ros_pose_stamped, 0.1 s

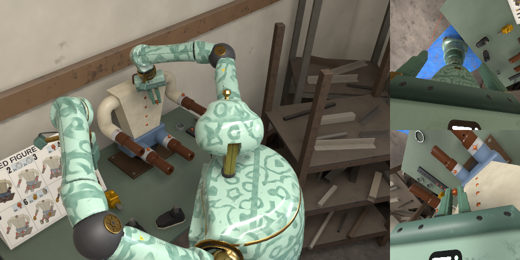R 368 -539 354, -19 -13 -97, 94 27 -22, 12. L 403 83 512, 0 0 -100, 0 -100 0, 110. Base. Camera 29 788 1268, 11 -78 -61, -99 -15 2
right_pose: {position: {x: 0.3683, y: -0.5392, z: 0.3544}, orientation: {x: -0.595, y: -0.795, z: 0.110, w: 0.038}}
right_gripper: {position: 0.0123}
left_pose: {position: {x: 0.4031, y: 0.0829, z: 0.5125}, orientation: {x: -1.000, y: 0.000, z: 0.000, w: 0.001}}
left_gripper: {position: 0.1100}
base: {forward: 0.0000, left: 0.0000, turn_left: 0.000}

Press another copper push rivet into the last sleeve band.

right_pose: {position: {x: 0.4140, y: -0.4912, z: 0.3538}, orientation: {x: -0.492, y: -0.867, z: 0.076, w: 0.028}}
right_gripper: {position: 0.0099}
left_pose: {position: {x: 0.4030, y: 0.0830, z: 0.5124}, orientation: {x: -1.000, y: 0.000, z: 0.000, w: 0.000}}
base: {forward: 0.0000, left: 0.0001, turn_left: 0.001}
